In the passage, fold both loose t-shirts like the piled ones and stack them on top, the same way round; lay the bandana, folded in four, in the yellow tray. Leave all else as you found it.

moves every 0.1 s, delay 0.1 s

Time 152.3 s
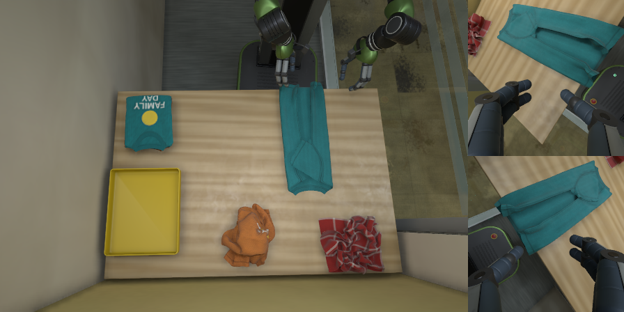C577 R553744380523585453459464416071t500456646i512544647m488544647e508683473 L606740373480584449459540582045t500531646i512469647m488470647e626682471

R497511509489484508500t500506500i500495500m500495500 L491514518490515492500
R498512509489485508500t500498500i500500501m500501500 L491514518490514492500
R498512509489486508500t500500499i500499500m500499500 L491515518490514493500i500499500
R498513509489487508500t500498500 L490516517490512493500
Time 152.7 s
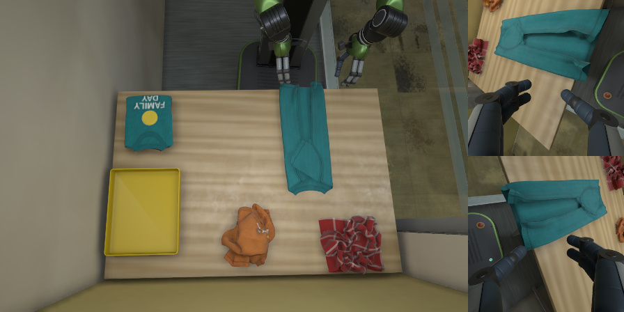C577 R552748384525580445483448416064t500459645i512541647m488541647e504681478 L602745380478579443482554582046t500532646i512469647m488469647e633678481

R498514509488489507500t500501500 L490517516489511494500
R499515509488491506500t500504500i500497500m500497500 L489518516489509495500
R499516510488493505500t500503500 L489519516489507496500t500501500i500499500m500499500
R500517510487495504500t500504500i500496500m500497500 L488521516489505496500
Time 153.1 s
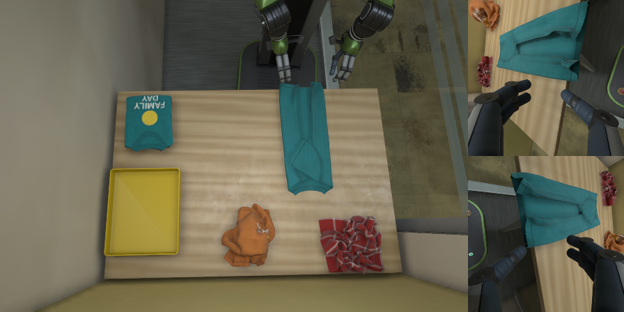C577 R552753387526573437497435424060t500462645i512539647m488539647e498679482 L598751385476572435495566575047t500532646i512468647m488469647e644674484

R501520511487496502500t500509499i500492499m500492499 L487523516488504497500t500502500i500499500m500498500
R504521510485498501500t500502500i500498500m500498500 L487525515486502498500t500501500
R502497496503501500500t500507499i500494499m500494499 L503502497500499500500m500499500
Rt500510498i500491499m500491499
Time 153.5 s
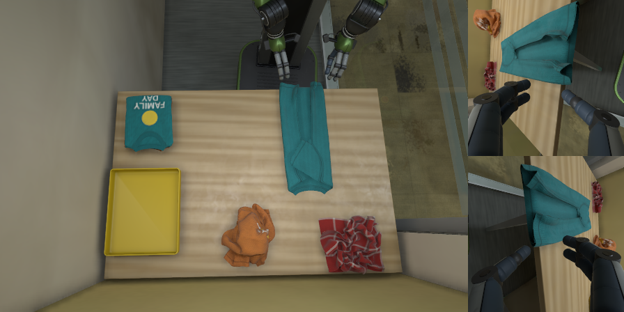C577 R552758390526565429501426433050t500467645i512534646m488534646e491677482 L597754387477570432497569572049t500534646i512468647m488467647e648674483

Rt500512497i500490498m500490498
Ri500493499
Rt500503499
Rt500487503i500509502m500509502
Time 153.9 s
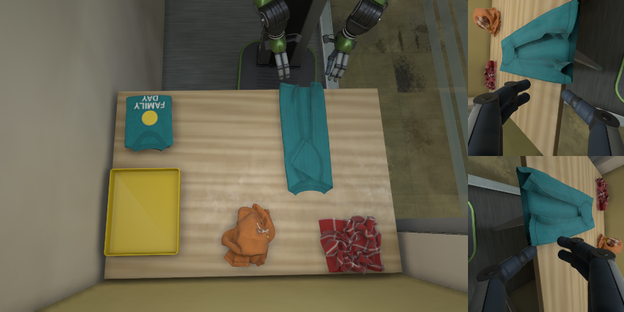C577 R551755388526570433500431428030t500478642i512525645m488525645e495678483 L596754387477569432498570572049t500534646i512468647m488467647e649674483

Rt500485503i500511502m500510502
hold
hold
Rm500502500
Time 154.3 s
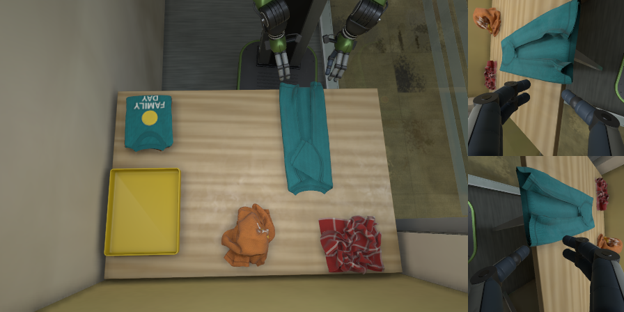C577 R551755388526570433500431428053t500464645i512535647m488534646e495678483 L596754387477570432498570572049t500534646i512468647m488467647e649674483

B500496502
B501485509
B502471518
R497501500 B503460524
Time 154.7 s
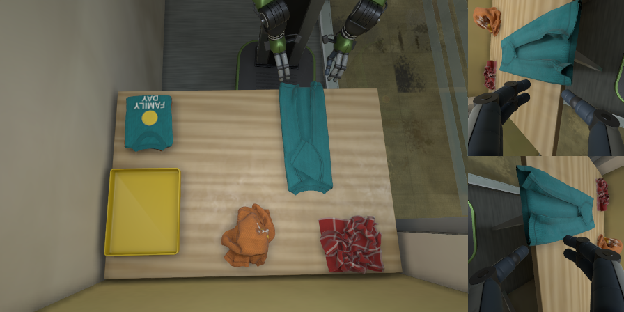C577 R550755387527570434501431428054t500463645i512535647m488535646e493678482 L595754387478569432496569572049t500534646i512468647m488467647e646674484

B503456525
B503462522
B502477514
hold
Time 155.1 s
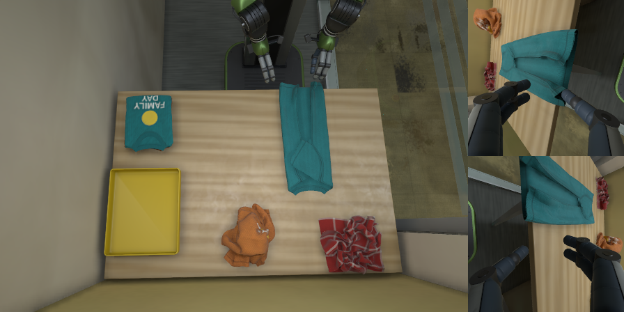C577 R535755386533569436506431428055t500463645i512535647m488535646e472678475 L580753388484570430492570571049t500534646i512468647m488467647e625674489

hold
hold
L500501501
hold
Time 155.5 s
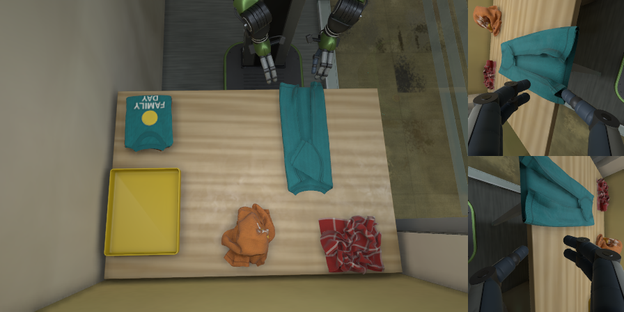C577 R539755386532570436506431428055t500463645i512535647m488535646e473678475 L583754388483570430491569571049t500534646i512468647m488467647e625674489

hold
hold
hold
hold
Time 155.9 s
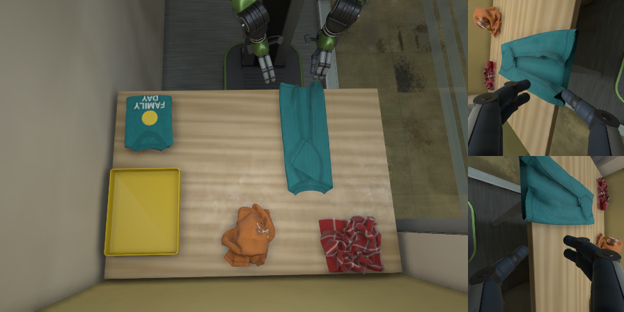C577 R537755386532570436506431428055t500463645i512535647m488535646e473678475 L582754388483570430491569571049t500534646i512468647m488467647e625674489

hold
hold
R503503502498501500500t500503500i500497500m500497500 L502503502498502500500
R508504505495502501500m500498500 L506506504495504501500
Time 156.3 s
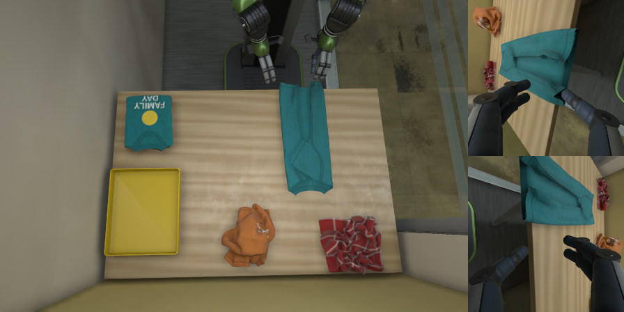C577 R537755386532570436506431428054t500463645i512535647m488535646e473678475 L582754388483569430491570571049t500534646i512468647m488467647e625674489

R514508509492504501500t500509499i500493499m500493500 L510510506492506501500
R518510511489504501500t500503500i500497500m500498500 L512513507490507501500
R522515513488505501500t500499500i500501500 L512517508488507501500
R525518512487504500500t500496501m500502500 L512520508487507501500
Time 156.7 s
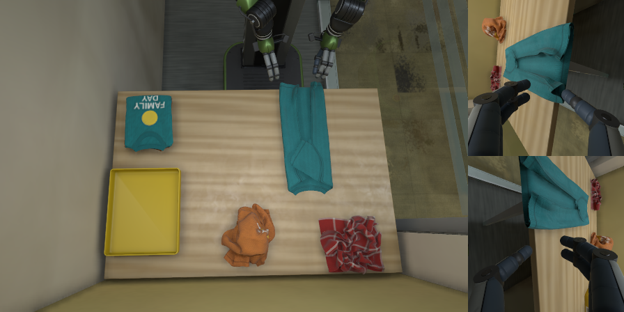C577 R542758388528563427504424436044t500469645i512530647m488531646e466678469 L586757390477562425495576565049t500534646i512468647m488467647e622672494

R525521510487504500500 L509524507487506501500
R524523508489503499500 L507525505488504500500
R522523505491502499500 L503524503491503500500
R518522503494501499500 L501522501493501499500
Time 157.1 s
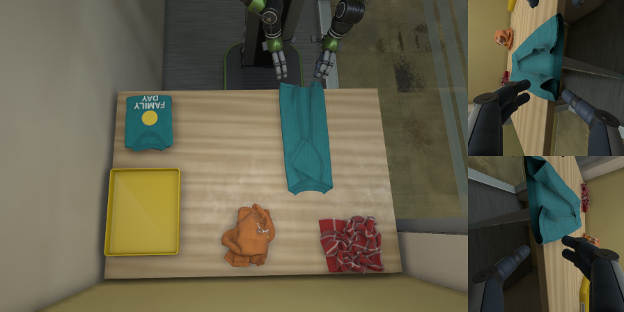C577 R551765392524551417501415448049t500466646i512533647m488532646e465681454 L588765392471549418499585552049t500534646i512468647m488467647e612671498

R513518501496500500500 L499519500495500500500
R508515500498500500500 L497515500497500500500
R505509499499500500500 L498509500
hold
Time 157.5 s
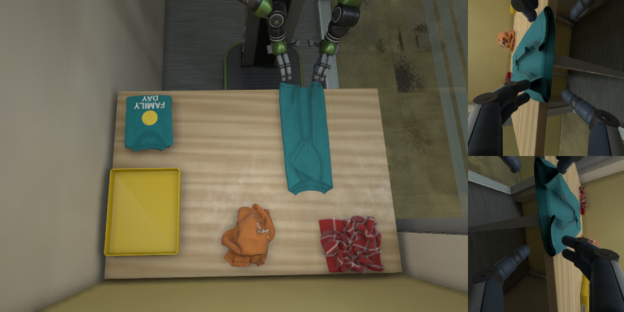C577 R556771392524546415501412453049t500466646i512533647m488533646e472684449 L588771392470545415499588547049t500534646i512468647m488467647e612673495

hold
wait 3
R499502500 L500502500
L500502499
hold
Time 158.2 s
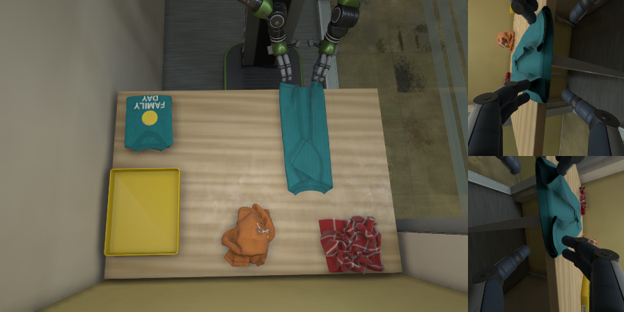C577 R556771392524546414501412453049t500466646i512533647m488533646e473684449 L588771392471545416499588547049t500534646i512468647m488467647e613673494

hold
hold
R500503497 L499503498
R501504495 L499504495
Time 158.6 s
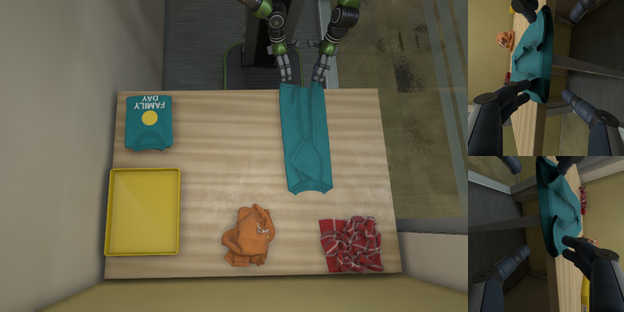C577 R556772392524546415501412453049t500466646i512533647m488533646e473684449 L588771392471545416499588547049t500534646i512468647m488467647e613673493

R502504491 L499505491
R502504487499500500500t500501500 L499505487
R502503482 L498504483
R501503480i500499500 L499502481t500499500i500501500m500501500
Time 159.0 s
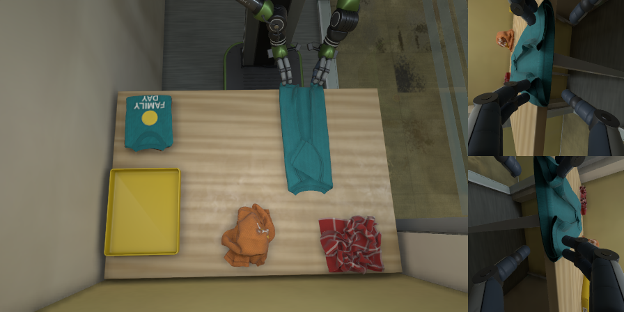C577 R556773388524546414501412453049t500466646i512533647m488533646e474684449 L587773389471545415499588547049t500534646i512468647m488467647e612675491

R501501484t500504499i500497500m500497500 L499501484t500496499i500503499m500503499
R501501491t500501500i500499500m500500501 L500501491t500499500i500501500m500501500
R500501497m500499500 L500501496
hold
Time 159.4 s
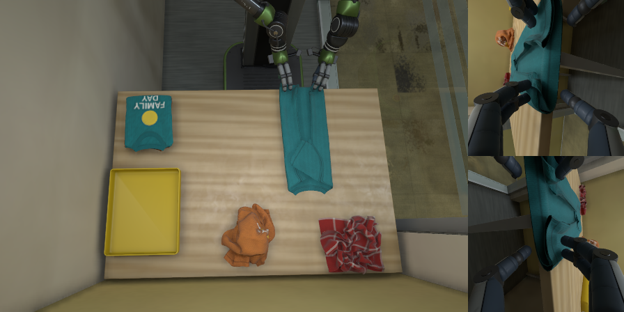C577 R557773383524545414501411453046t500468645i512531647m488532647e477685451 L587773384470545416499588547045t500532645i512469646m488469646e611677487

hold
Rt500501500i500499500 Lt500499500
Rt500505499i500497500m500497500 Lt500496499i500503499m500503499
Rt500503500 Lt500497500i500503500m500503500
Rt500505499i500496499m500496499 Lt500496500i500503500m500503500
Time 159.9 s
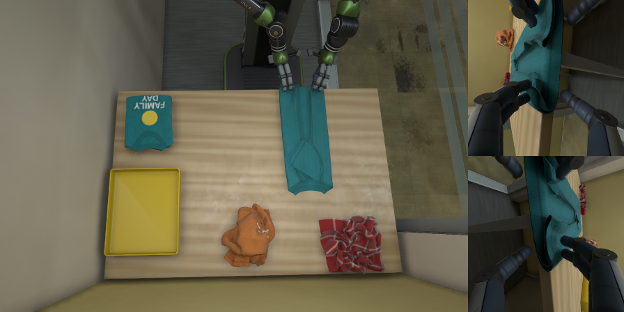C577 R557773383524545414501411454043t500470645i512530647m488530647e477685451 L587773383471545416499588547043t500530645i512470646m488470646e611677487

Rt500500501i500499500m500499500 Lt500491498i500507499m500507499
Rt500499500 Lt500498500i500502500m500502500
R500500500t500501500i500498500m500498500 Li500502500m500502500
Rt500504499 L500500500t500498500i500502500m500502500
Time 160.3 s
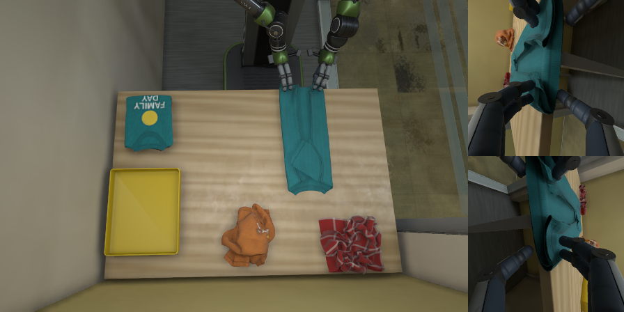C577 R557773383524545414501411454040t500471646i512528646m488528646e477685451 L587773383471545416499588547034t500525645i512474646m488474646e611677487

Rt500502500i500498500m500498500 Lt500492498i500505499m500505499
Rt500504499i500497499m500497499 Li500505499m500505499
Rt500499500i500499500m500499500 Lt500496500
Rt500501500 Lt500496500i500504500m500504500
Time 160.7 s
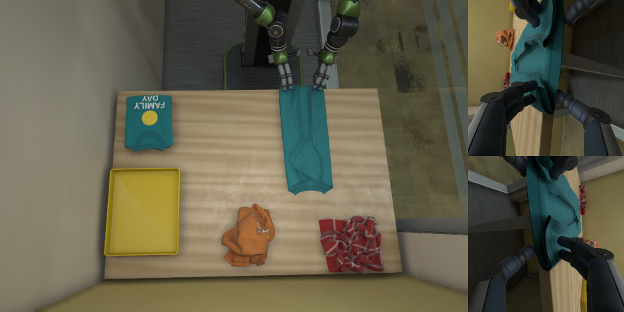C577 R557773383524545414501411454033t500475645i512525646m488525646e477685451 L587773383471545416499588547023t500519643i512478645m488478645e611677487

Rt500507498i500495499m500495499 Lt500498500
R500500500t500501500i500499500m500499500 Lt500499500i500502500m500502500
Rt500508498i500494499m500494499
Rt500510497i500491498m500492498 Lt500501501i500500501m500500501
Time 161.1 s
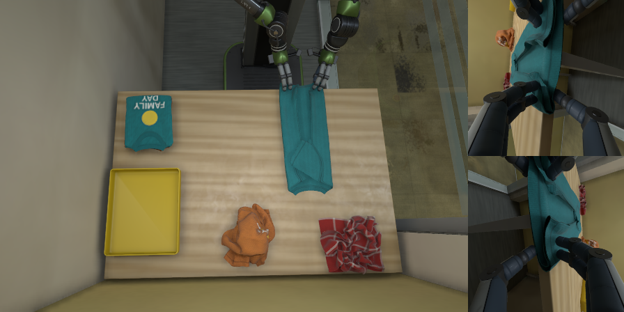C577 R557772383524545414501411454028t500478644i512523646m488523646e477685451 L587773383471545416499588547019t500517644i512481645m488481645e611677487

Rt500509497i500492498 Lt500502501i500499501m500499501
Rt500512496i500489497m500489497 L500500500t500499500i500501500m500501500
hold
R500500500t500511496i500490497m500489497 L500500500t500494498i500505498m500505498
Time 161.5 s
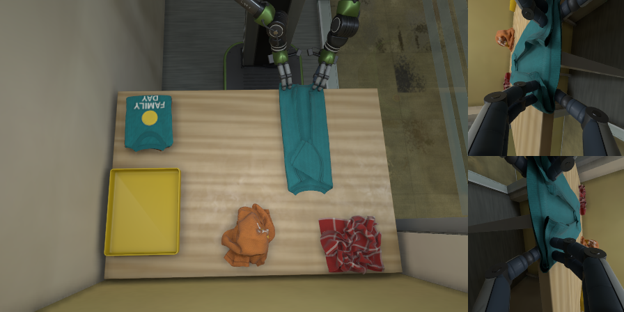C577 R557772383524545414501411454005t500490640i512513643m488514643e477685451 L587772383470545416499588547020t500518644i512481646m488481646e611677487

Rt500508498i500491498m500490498 L500500500t500488495i500510497m500510497
R499500500t500509497i500490497m500490497 Lt500481492i500515495m500515495
Rt500510496i500490497m500489497 L500499500i500513495m500514495
Rt500511495i500489496m500488496 Lt500488495i500511496m500512496
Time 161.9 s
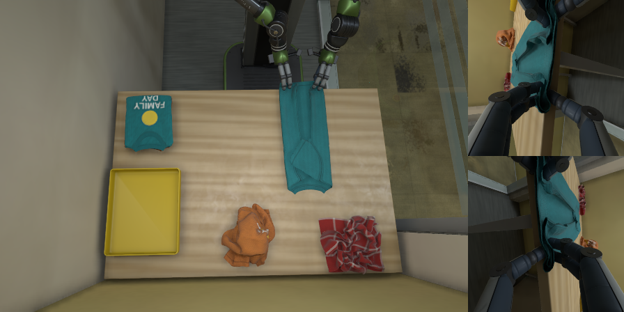C577 R557772383524545414501411454000t500494640i512510644m488511644e477685451 L587772383471545415499588547001t500506640i512489644m488488644e611676488

R500501501 L500501501i500512496m500512496
Rt500509496i500490497m500489496 Lt500489495m500512496
Rt500511495i500489496m500488495 Lt500488494m500513495
R500501500t500512494i500488495m500487495 Li500513495
Rt500513494 L500501500
hold
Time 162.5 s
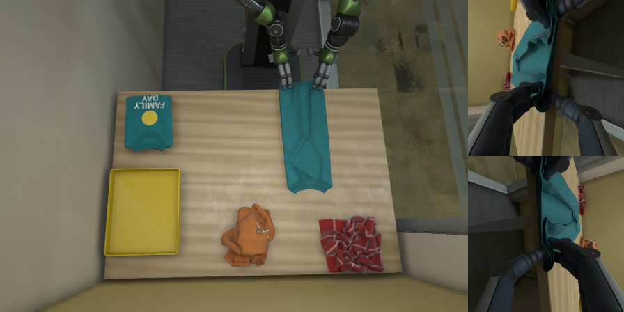C577 R557771383524545414501411454000t500494641i512509644m488510644e477685451 L587771383471544415499588547000t500506641i512489644m488488644e611676488

Ri500487495 Lm500513495
R500501500 Lt500487494
Rt500513493m500486494
Lm500513495
Lm500514495
hold
Lt500487493
Li500514495
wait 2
Lt500486493m500514494
hold
Li500514494
hold
R500499500501500500500 L500500501m500515494
R499496502 L500496503501500500500
R499491505503500500500 L500491505502500500500
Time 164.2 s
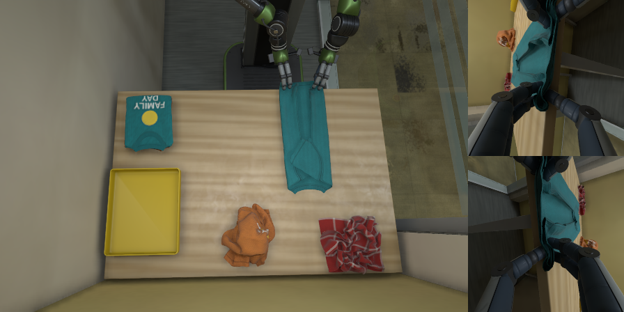C577 R557771383524545414501412453000t500494641i512509645m488510645e477685451 L587771384471545415499588547000t500506642i512490645m488489645e611676488

R500485507504500500500i500487494 L500485507504500500500
R500479508506500500500 L500480508506500500500
R499475507508500500500 L500475507508500500500
R500472506510500500500 L500472506509500500500
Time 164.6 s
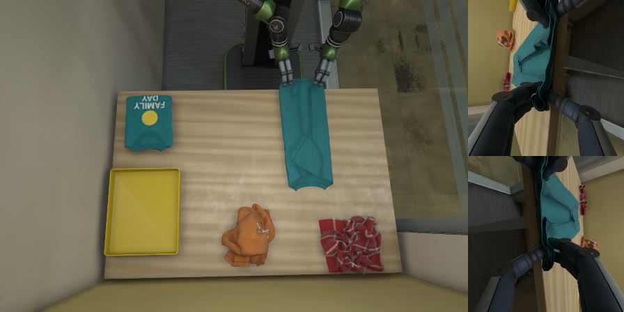C577 R557766385524549416501414449000t500494641i512509645m488510645e473684452 L587766386470548418499586551000t500506642i512490645m488490645e612674492

R500470505511500500500 L500470505511500500500
R500469504512500500500 L501469504512500500500
R500469503512499500500 L500469503512499500500
R500469503511499499500 L500469502511499499500t500485492
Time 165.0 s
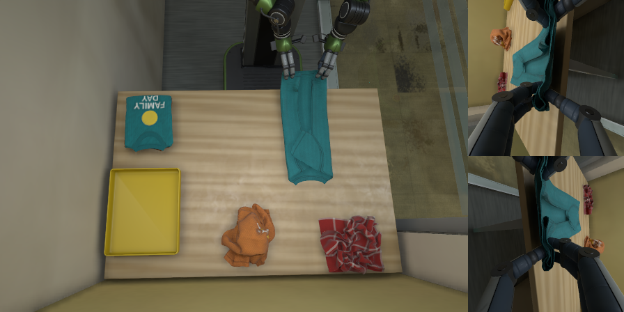C577 R557755387524560424501421438000t500494641i512509645m488509645e470682456 L587756388471559425499579562000t500506642i512490645m488490645e611672496

R500469502510499499500t500514493 L500469502510499499500
R500470500509500500500 L500469501509500499500
R500470499508500500500 L500470500508500500500
R500470499507500500500 L500470499507500500500
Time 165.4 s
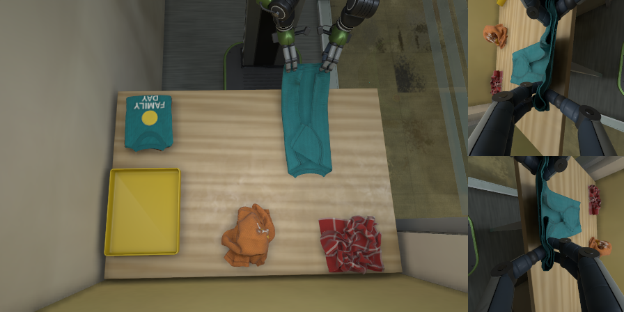C577 R556744388525570433501430428000t500494642i512509645m488509645e471682459 L587744389472568433499570571000t500506642i512490645m488490645e612671497

R500470499507500500500 L500470499507500500500
R500470499506499500500 L500470499507499500500
R500470499506499500500 L500470499506499499500
R499471499505500500500 L500471499506500499500
